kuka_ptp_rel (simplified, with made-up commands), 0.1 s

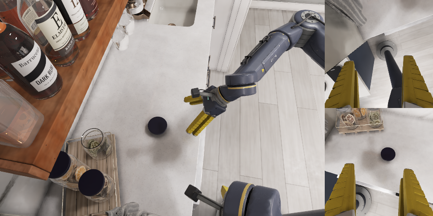R joints 93 37 -92 116 -137 72 -143, 626 -53 187, 50 38 -78, 54 -84 -7, 110. L joints -24 147 36 132 149 -68 87, 391 216 296, 0 0 -100, 15 -99 0, 110. Camera 482 297 894, 31 -40 -86, -84 -54 -5

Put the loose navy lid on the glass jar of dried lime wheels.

R: PTP_REL {A1 -2.40, A2 -0.18, A3 0.53, A4 -2.69, A5 -1.15, A6 -4.59, A7 -1.51}
